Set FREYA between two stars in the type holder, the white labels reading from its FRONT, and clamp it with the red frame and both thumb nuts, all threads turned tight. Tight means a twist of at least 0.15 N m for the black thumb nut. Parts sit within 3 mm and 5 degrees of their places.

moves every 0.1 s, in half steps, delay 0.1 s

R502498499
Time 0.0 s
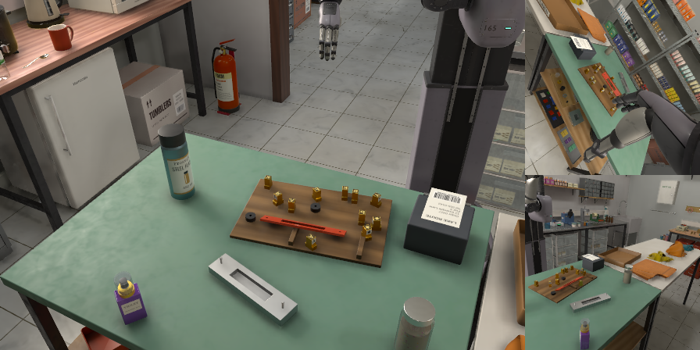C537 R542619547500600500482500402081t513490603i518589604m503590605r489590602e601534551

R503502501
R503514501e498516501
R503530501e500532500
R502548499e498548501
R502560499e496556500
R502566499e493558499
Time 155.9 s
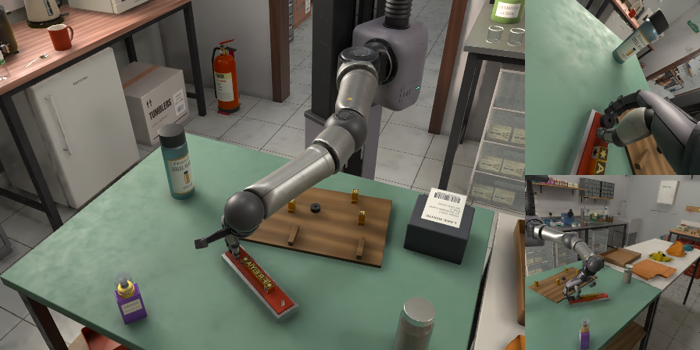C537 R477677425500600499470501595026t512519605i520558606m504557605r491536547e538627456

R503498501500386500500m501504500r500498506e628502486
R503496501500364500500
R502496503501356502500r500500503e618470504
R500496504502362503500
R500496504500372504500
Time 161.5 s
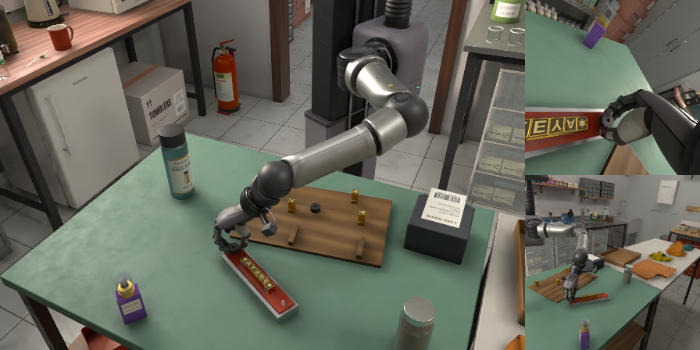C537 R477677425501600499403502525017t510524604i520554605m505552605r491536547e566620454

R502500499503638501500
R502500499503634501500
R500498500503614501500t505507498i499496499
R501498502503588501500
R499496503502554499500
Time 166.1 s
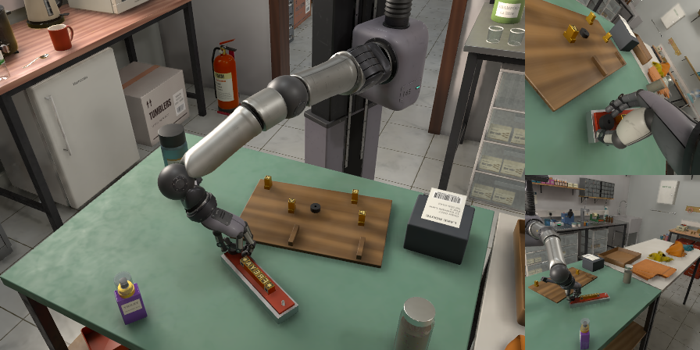C537 R478677425500600500598500480032t512518604i520561605m505563606r491533555e509614472

Rm500499499
hold
Rt501504501i500496501m500494500
R502498503500502500500i500496500m500495500
R502498503500504500500t501504500i500495500m500495500
Rt500506500i500494500m500495500
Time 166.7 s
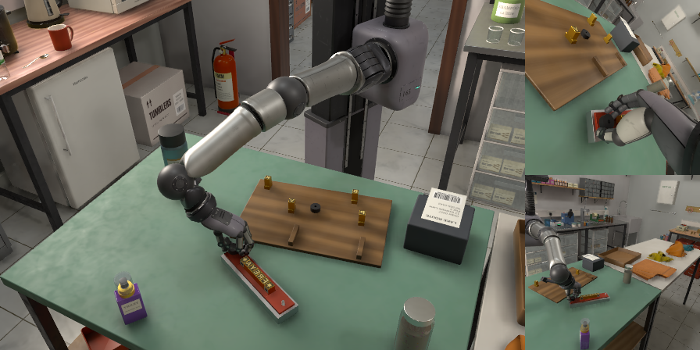C537 R477677425500600500598500480025t512520605i520558605m505557605r491533555e508615473

R503498501500512500500t500501500m500495500
R504498500500528500500i500495500m500495500
R504498500500554500500i500494500m500499500
R503498501500588500500i500494500
R501498502500614500500t501508498i499499499m500498499
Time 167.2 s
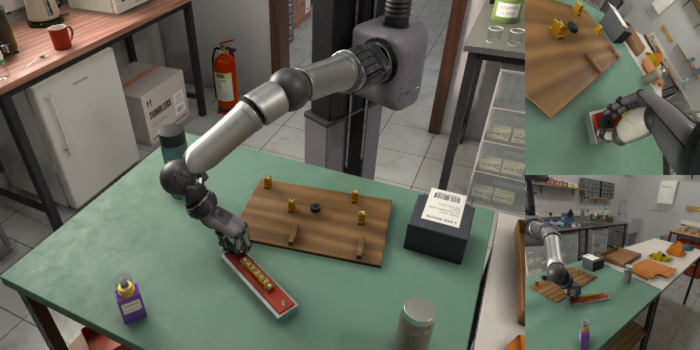C537 R478677425500600500592500461020t512520605i521551606m505553606r491533555e510610472

R501498502501630502500t502513497i499498498m500495498r500501498
R499498503501636502500t502513497r500500497e566412499
R501498502500638500500i499496499
R501498502500638500500r500500498
R502498503500636500500r500500498e577450493
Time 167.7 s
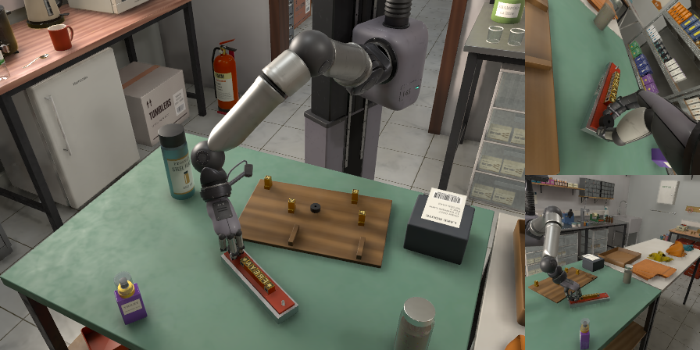C537 R477677425500600500522500402018t512522605i520551605m506553605r491533552e522590472

R502498503501634502500r500500498
R502498503503630501500
R503500505502622499500t501510498r500501498
R502498503500602500500
R502496503498580501500
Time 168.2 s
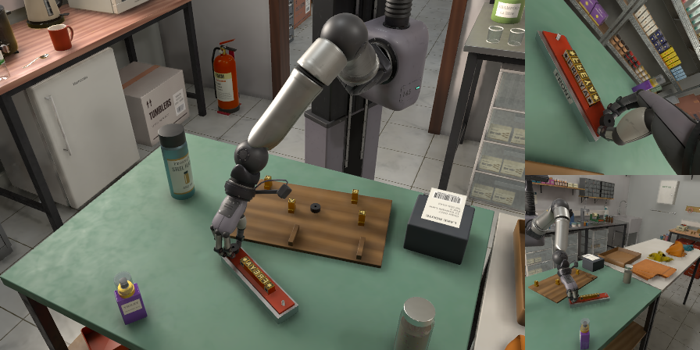C537 R477677425501600501433501426017t512524604i520553606m506554606r491534549e537582470

R501496502499564503500t501507498i499493497m499493497r500501498
R503498501501558502500
R503498501503562501500
R504498502502576499500
R504498502500588500500t501509498i499495499m500494498r500501499
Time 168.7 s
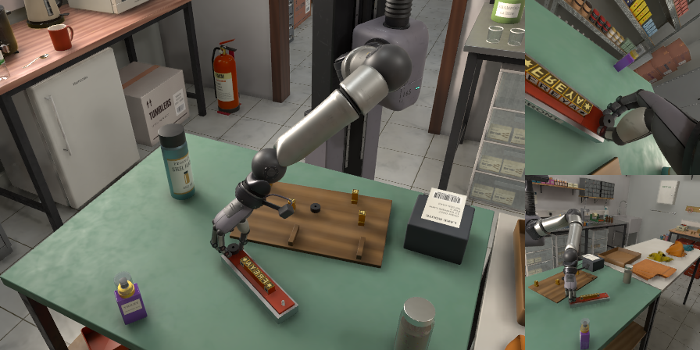C537 R477677425500600501406500466017t512523605i521552605m505554605r491535547e557594460

R505498504500604500500
R504498502500620500500
R502498503500632500500e457602490
R502498503500638500500
R502498503501638502500
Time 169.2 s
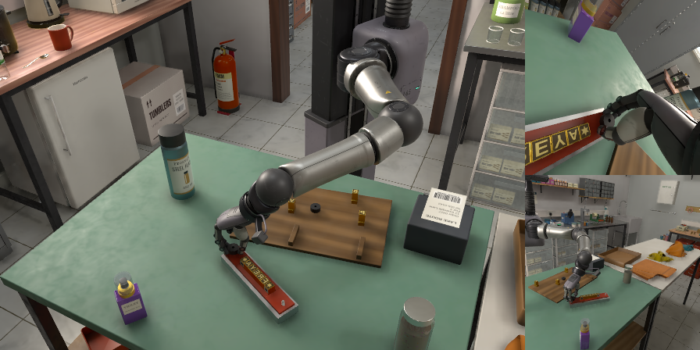C537 R477677425501600500410501544017t513524604i521553606m505554606r491536546e565623454

R504498502500638500500
R504498502500624500500
R504498502500604500500
R505498504500570500500
R504496502500538500500
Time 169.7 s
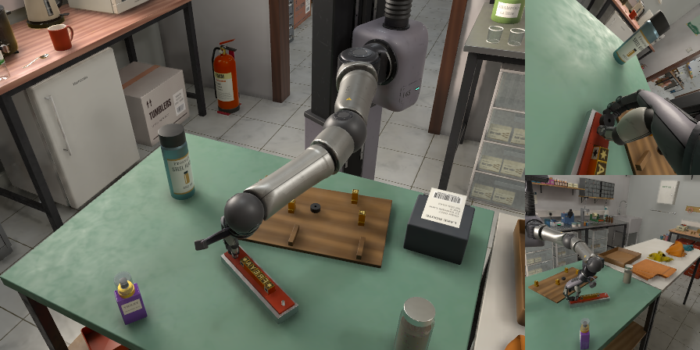C537 R477677425500600500478500598017t513523605i521552606m505554606r491536546e538627456

hold
hold
R505498501
hold
hold
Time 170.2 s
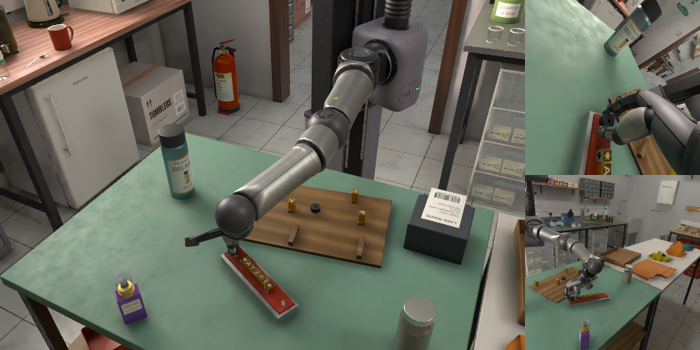C537 R477677425500600500489500599017t513523605i521552606m505553605r491536546e530627458

hold
R504498502500498500500t499506499i499496499m500496499
R504498502500496500500t500502500i500499500m500499500
R504498502500494500500t500499500i500501500m500501500
R504498500500492500500t500498500i500503500m500503500
R503498501500478500500t500497500i500504500m500504500
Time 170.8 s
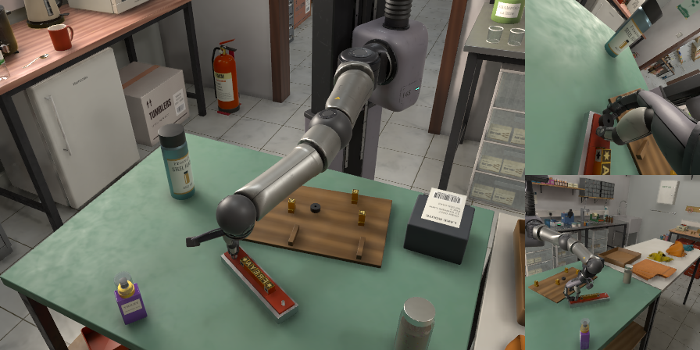C537 R477677425500600500487500599020t513521605i521553606m505554606r491536546e531627458

R503498501500456500500t500496500i500505500m500505500
R503498501498422501500t500496500i499508500m500506500r500499504e616506472
R501498502498394501500i499505500r500499505
R501498502500374500500r500500505
R502496503501366502500t499499499r500499504e628484498
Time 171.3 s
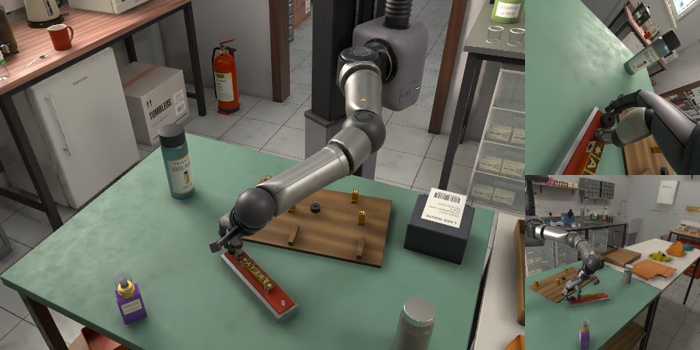C537 R477678425501600499444502583032t514517605i520561606m505561606r491535550e547627454

R502496503501364502500r500499504
R500496504499366503500t499500500
R500496504500378504500t500501500r500499502e532404511
R499496503500390504500
R499496503500402504500
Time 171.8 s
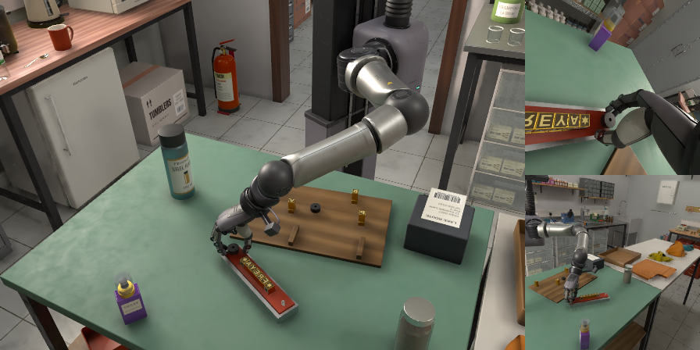C537 R478677425502600499400502502033t513517604i520562606m505562606r491534555e567616455

R498496504501416502500e415358537
R499498503501428502500
R499498503501436502500
R503500501501436502500e366406575
R504500502503422501500e399450554
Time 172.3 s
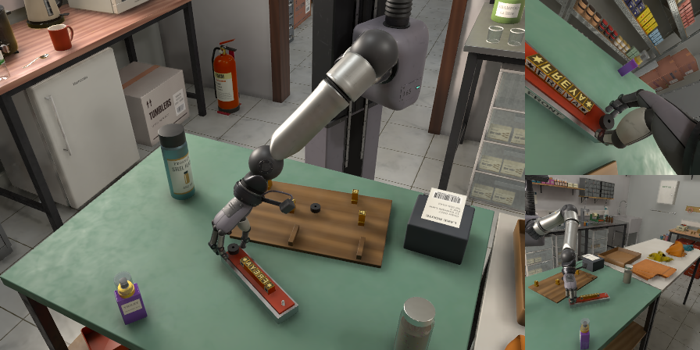C537 R477677425501600500415500448032t513517604i520562606m505562606r491534555e551588463

R504500502501404502500
R500498500499386503500
R501496497497376502500
R501498502498368501500
R502498503500366500500
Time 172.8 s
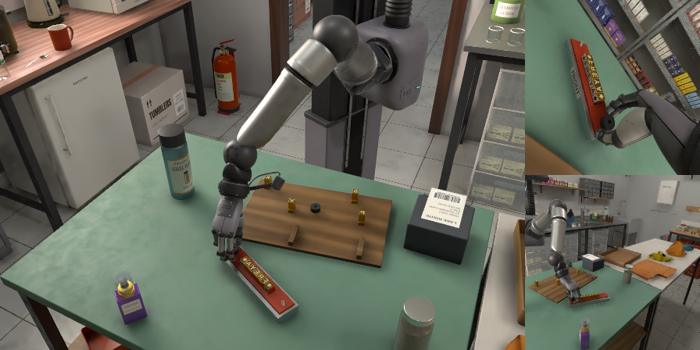C537 R477677424500600500472500404032t513517604i520562606m505562606r491534555e533583471

R502498503500364500500
R504498502500366500500
R505498504500378500500
R503500505500398500500e454572497
R506500506502428499500m501501500
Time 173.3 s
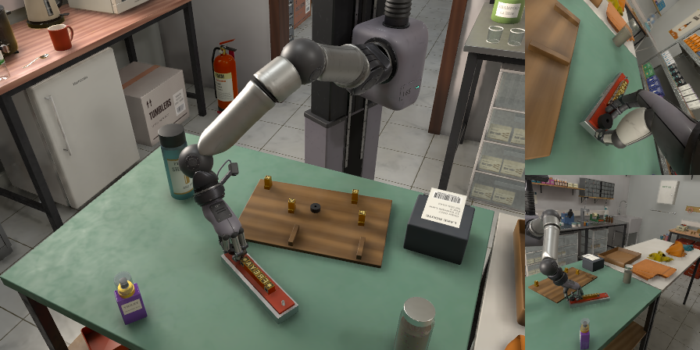C537 R477677425499600500562500422031t513517604i520562606m504559605r491534555e517594472

hold
R504498500500484500500m501503500
hold
Rm500504500
hold
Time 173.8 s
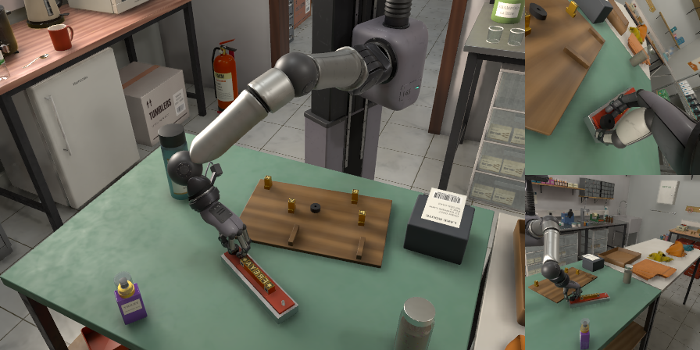C537 R477677425500600500580500440031t513517604i520562606m506560604r491534555e514601472

Rm500504501
Rm500505501
hold
Rm500505501
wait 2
R503500494
R504500491m500506501
hold
Rm499506502
Rm499507502
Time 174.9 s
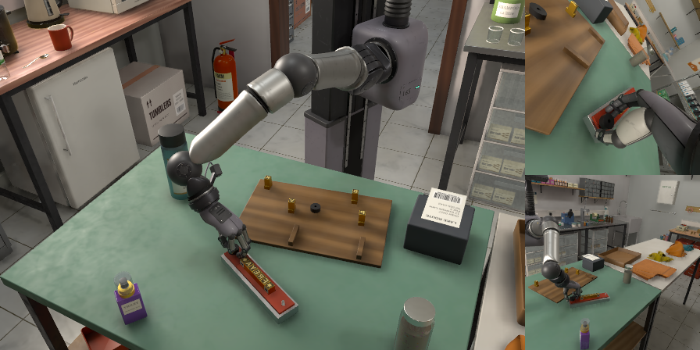C537 R477677425500600500580500440031t513517604i520562606m506560605r491534555e513602472

R503500494
hold
Rm498508501
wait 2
R505500493500504500500t500505500i500493499m500497500
R505502493500506500500m500496500
R505502493501506502500i500494500m500496500
R502500496501510502500t500499500i500496500m500496500
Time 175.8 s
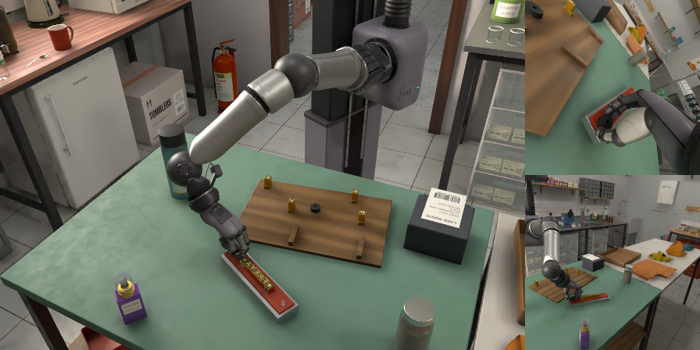C537 R477677424500600499579500439023t513520605i520556605m505555605r491534555e513602472

R503500498501524502500i500496500m500496500
R503500498500546500500i500495500m500496501
R503498498500580500500i500495500m500496500
R502498499500608500500i499500500m500495500
R501498502500628500500m500495500e563430498
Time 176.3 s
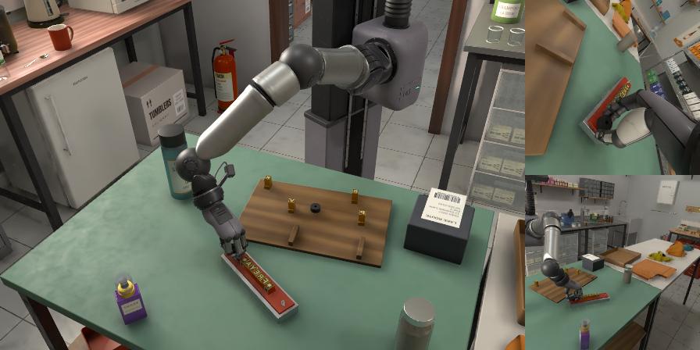C537 R477677423500600500556500417020t512517605i520550606m505549605r491534555e517597472

R501498502500636500500i500502500m500495500
R502498503500640500500t502504500i500499500m500499500
R504498502502636499500t503508499i500497499m500498498r500500499
R505500504500618500500t504511499i500495499m499497498r500500497
R505500501500598500500m499495497e560490484
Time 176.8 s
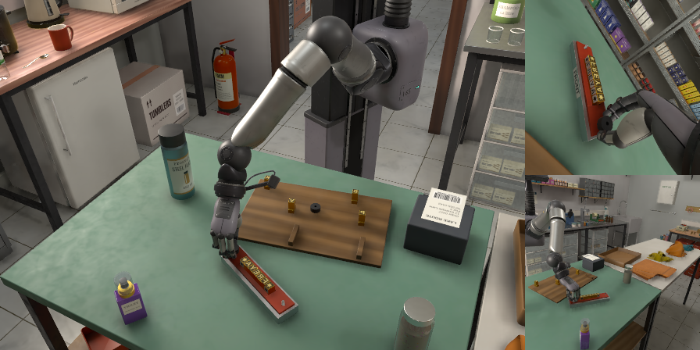C537 R477677424500600500463500407018t508518604i520550605m506549606r491534555e530584472

R507500500500582500500t507508499m499493497
R506498499500574500500m500493497r500500498e560514472
R506498499500570500500t509507499m500494497r500500498
R507498496500568500500
R508498498500568500500i499497499m499492497r500500498
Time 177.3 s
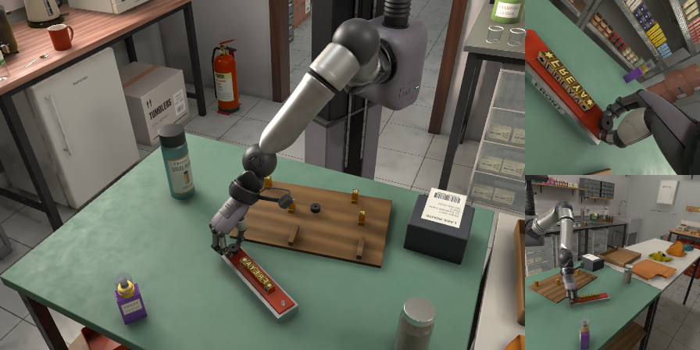C537 R476677424500600500418501443018t508519604i520549605m506551606r491534551e543584467

R506500499500572500500
R507502500500584500500
R505502501500596500500i499499499m500491496r500501499
R506502503502610499500t502505499
R505502504502624499500i500501500
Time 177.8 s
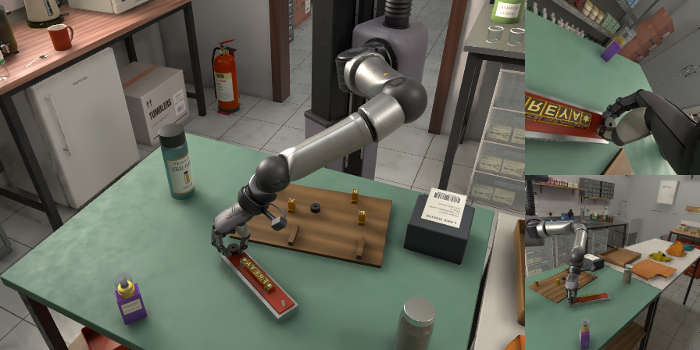C537 R477677423501600499400501497015t514523604i520548605m506553607r491534549e566610456

R506502506503634498500t500503499r500501499e437592490
R506502506504640500500t499503499i500499500e401560497
R507500508504630500500e381534502
R508500507503608501500m498491497e384516507
R510500506502576499500t499501500
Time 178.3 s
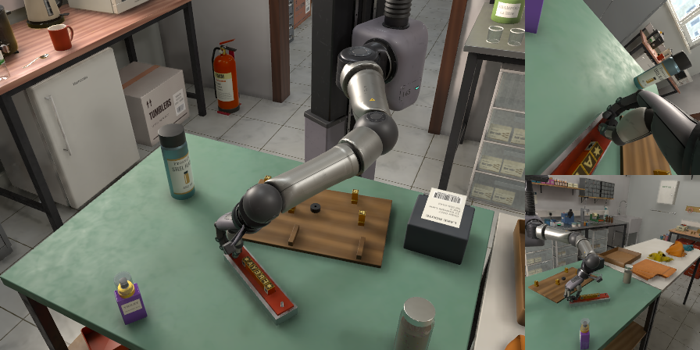C537 R476677423500600499438501578011t514527603i519547604m507552606r491535548e553627454

R512500505502542499500
hold
hold
R509498499
hold
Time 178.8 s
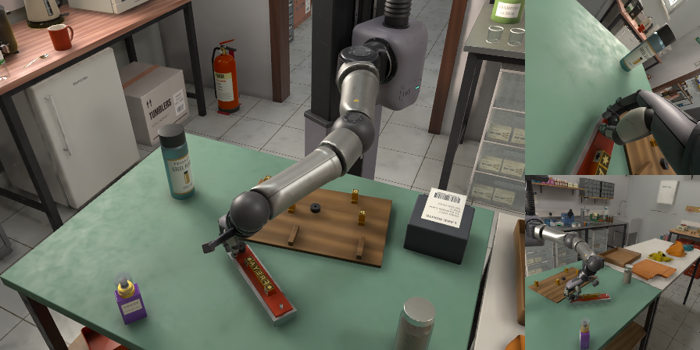C537 R477677424500600500460500591009t513527603i519547604m505550606r491536548e542628455

hold
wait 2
Rt500502500i500498500m500493498
hold
Rm500493498
Rt500502500i500498500m499492498
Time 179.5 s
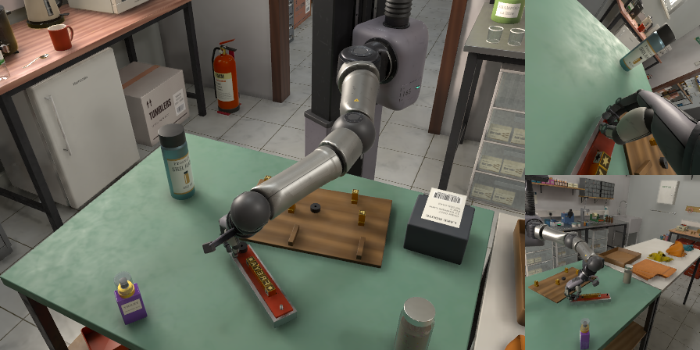C537 R477677424500600500460500592006t513529603i519545604m506548606r491536548e542628455

hold
Rt500502500i500498500
Rt500502500i500498500m500492497
hold
Rt500502500i500498500m500492497
Rt500499500i500501500m500496498r500500501
R504500500500498500500t499493501i501510501m500506499r500499504
R504500500500496500500t499487502i501517501m500515500r500499505
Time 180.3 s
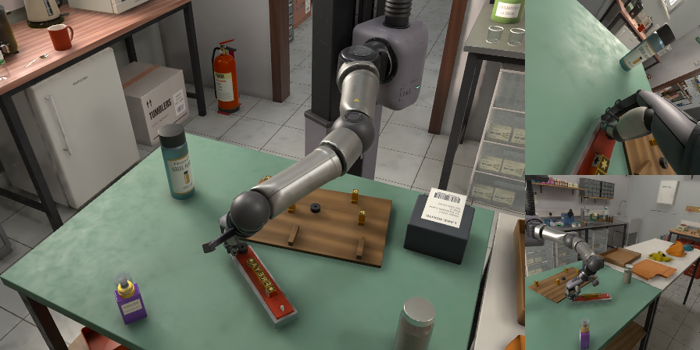C537 R477677424500600500460500592000t513531603i520543605m506544606r491535549e542628455

R504498500500494500500t499487501i500517500m500516499r500499505
R501496502500480500500i500511500m499514499r500499504
R501496502500462500500t500496500m499506499
R501498502500430500500m499501500
R503498501500398500500
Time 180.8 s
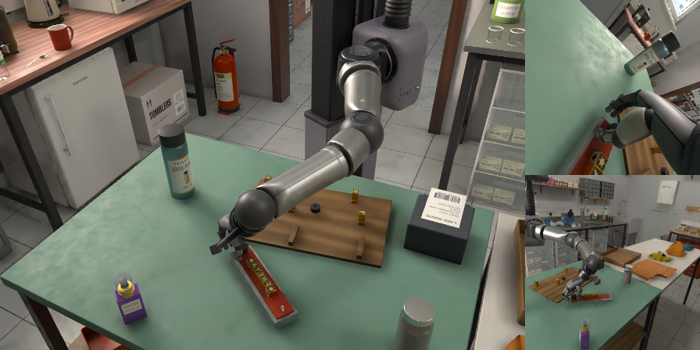C537 R477677424501600500447501585032t512518605i520561605m505562605r491534555e546628454

R501498502500376500500e608478500
R501496502501364502500
R500496504500368504500
R500496504500378504500e521392513
R500496507500390504500
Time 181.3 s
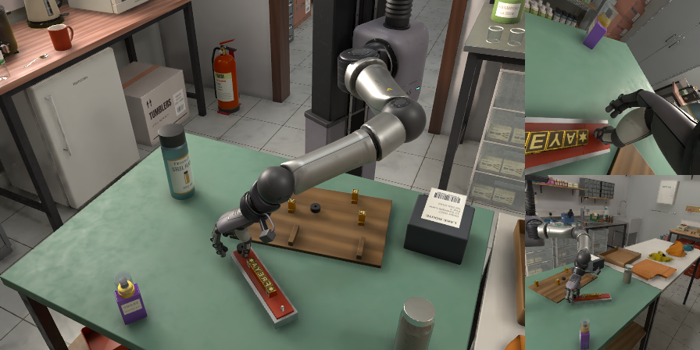C537 R478677423501600500401501512032t516517605i520561605m505561605r491534555e566620454

R498496508501406502500t494500499
R497498511501420502500t491500499e402358543
R495498512500430500500e373368560
R496498514500432500500t487498500e352382579
R498502513502432499500t486496500e365418574
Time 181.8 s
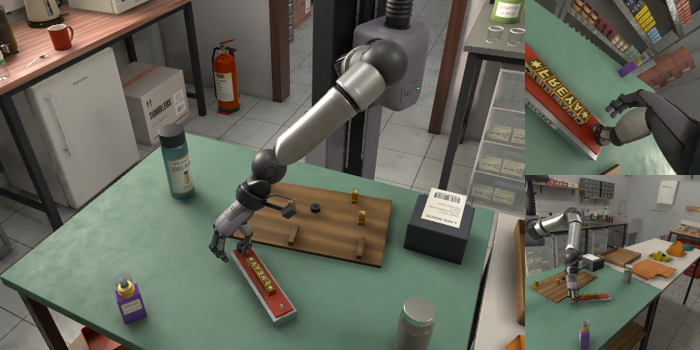C537 R478677422500600500413500451028t522521604i520561605m505561605r491534555e555592461

R498504513503432501500t484495500e405462548
R495502512501448502500t482493500
Rt480491500
Rt478489500
Rt477488499
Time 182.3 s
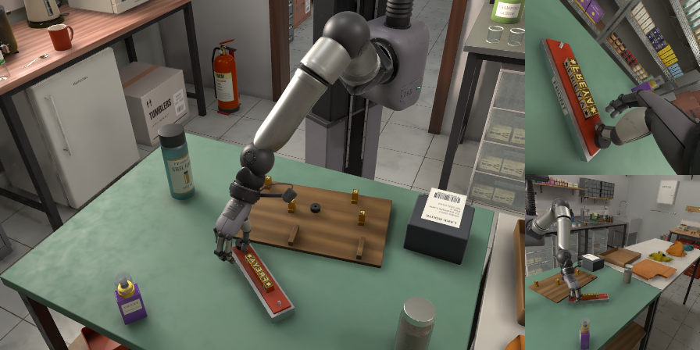C537 R479677422500600500436500423026t519523603i520561605m505561605r491534555e538581470

R488502511500498500500t478488499
Rt478488498
Rt479487498
Rt479487498
hold
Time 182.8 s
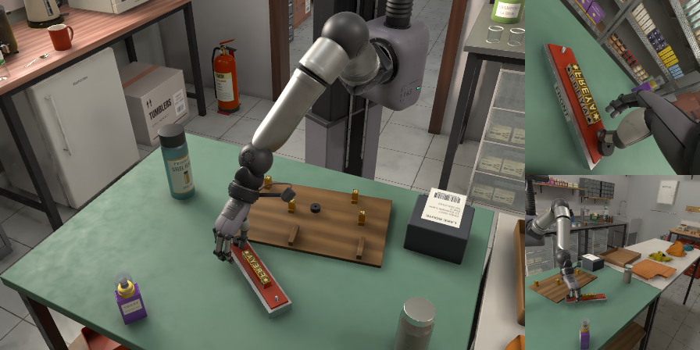C537 R478677423500600500437500423031t508518604i520561605m505561605r491534555e537582471

Rt488491498
Rt491492498
Rt494493499
Rt496494499
Rt498495500
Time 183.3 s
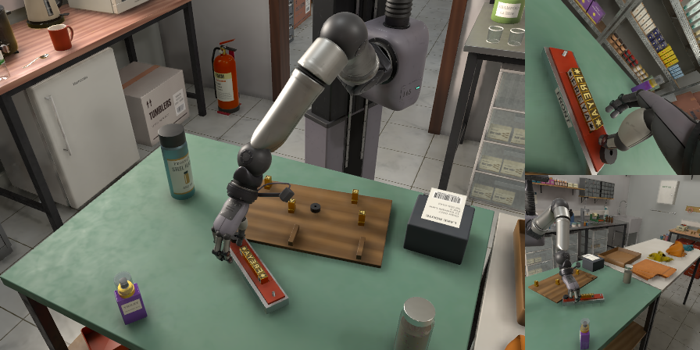C537 R478677423500600500437500422035t504514604i520561605m505561605r491534555e537582471

R499494505t500495500
R499486505t501496500
R499472503t502497500
R501460502t502498500
R500456500t503500500
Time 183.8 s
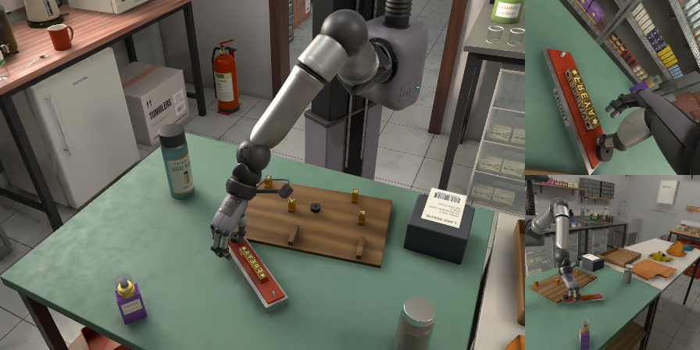C537 R477675424500600501437500422037t507512604i520561605m505561605r491534555e537581471

R502460499t504504500
R502472499t504505500
Rt503505500
R501492502
hold
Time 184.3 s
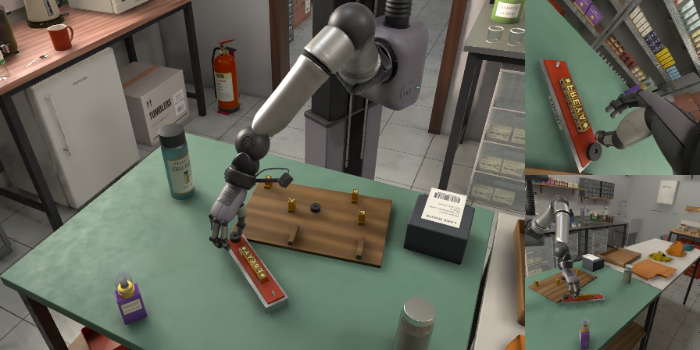C537 R477669424500600500437500422033t512516604i520561605m505561605r491534555e541578472

hold
hold
R503502505t501499500i500501500m500501500
R503506512
R503514529
R502518543e487494510
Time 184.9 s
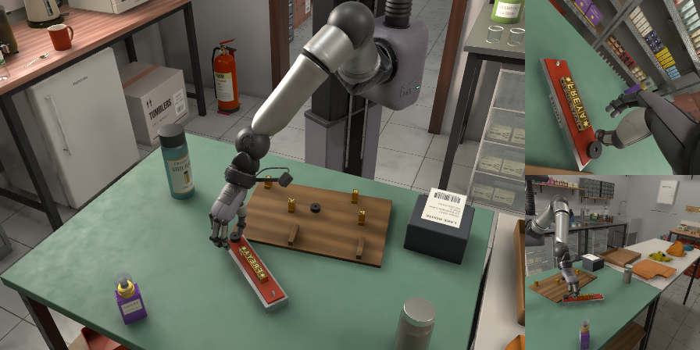C537 R477669425500600500437500422033t513516604i520562605m505562605r491534555e540578473

R503522549e499502498
R502522547e507508492
R503522533500500500500e505512488
R502522520
R502520508
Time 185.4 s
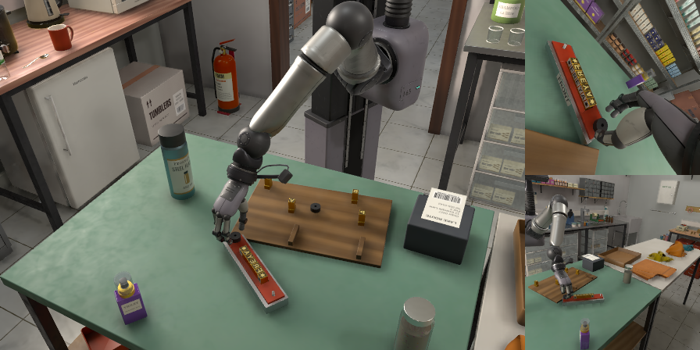C537 R478674433500600500437500422034t513516604i520562605m505562605r491534555e540578473

R502518503
R503512501
hold
R503502501
hold
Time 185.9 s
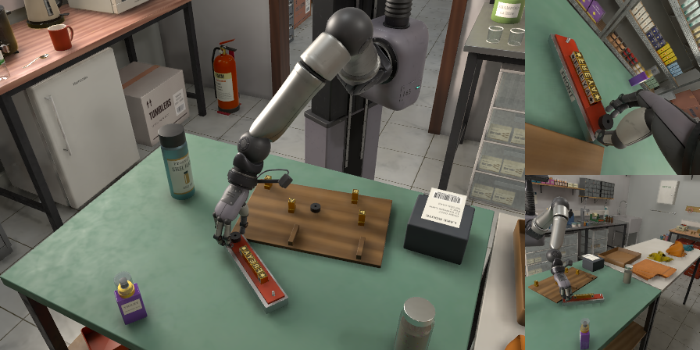C537 R478677434500600500437500422034t513516604i520562605m505562605r491534555e540580471

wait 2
Rt500504500i500496500m500496500
R500498500500502500500i500495500m500495500
Rt500504500i500495500
Rt500504500i500495500m500495500
R501498502500502500500i500495500m500495500
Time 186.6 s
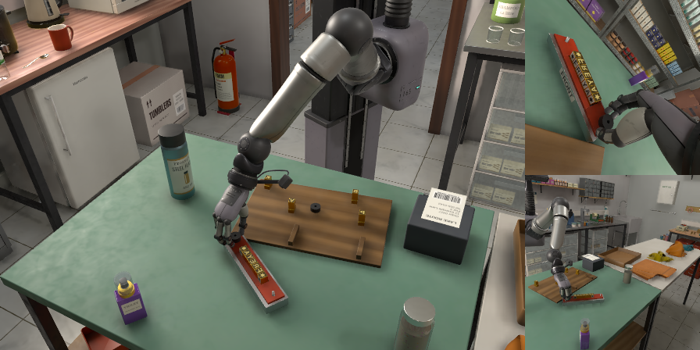C537 R478677433500600500436500423025t513520604i520557605m505558605r491534555e540580471

R501498502500504500500t500499500i500495500m500495500
R503498501500512500500i500495500m500495500
R503500501500520500500m500495500
R503500501500534500500t500505499i499498499m500499499
R504500502500544500500t501513497i499495498m500496497r500500498
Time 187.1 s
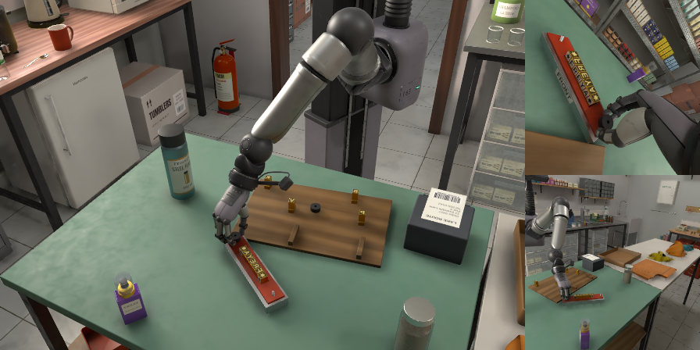C537 R477677433500600500431500428020t513519604i521552606m505552606r491534555e540580471

R504498502500552500500t501520495i498492497m500492496
R503498501500556500500t502516496r500500497
R501498502500558500500t502511497i499494498m500492497
R501498502500556500500t504512497i499494498r500500498e477494513
R501498502500550500500t506514497i499494498m499490496r500500498
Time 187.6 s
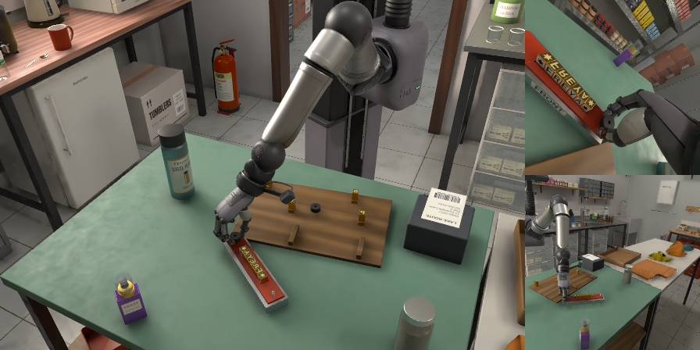C537 R478677433500600500409500459017t509523604i520550605m506554605r491534552e539578473

R501498502500540500500t507517495i498494497m499489495r500500498
R502498503500526500500t508517495i498493498m499488495r500500498
Rr500501498
R502498503t509517495r500501498
hold
